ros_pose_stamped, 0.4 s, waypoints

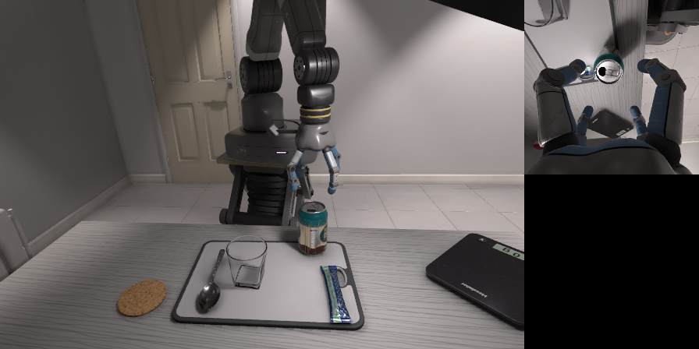R 286 202 186, 0 0 -100, -74 67 0, 92, tips 0 -53 123, 53 0 123, 0 53 123, -53 0 123. Camera 854 290 440, -87 -32 -38, -32 95 -6
pose: {position: {x: 0.2861, y: 0.2024, z: 0.1862}, orientation: {x: 0.405, y: -0.915, z: -0.001, w: 0.001}}
gripper: {position: 0.0923}
thumb: {thumb_x: 0.0000, thumb_y: -0.0529, thumb_z: 0.1230}
index: {index_x: 0.0528, index_y: 0.0000, index_z: 0.1235}
middle: {middle_x: 0.0000, middle_y: 0.0528, middle_z: 0.1235}
ring: {ring_x: -0.0528, ring_y: 0.0000, ring_z: 0.1235}

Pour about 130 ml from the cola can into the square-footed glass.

pose: {position: {x: 0.2866, y: 0.1985, z: 0.1661}, orientation: {x: 0.453, y: -0.892, z: -0.004, w: 0.000}}
gripper: {position: 0.0931}
thumb: {thumb_x: 0.0000, thumb_y: -0.0533, thumb_z: 0.1230}
index: {index_x: 0.0536, index_y: 0.0000, index_z: 0.1234}
middle: {middle_x: 0.0000, middle_y: 0.0536, middle_z: 0.1234}
ring: {ring_x: -0.0536, ring_y: 0.0000, ring_z: 0.1234}
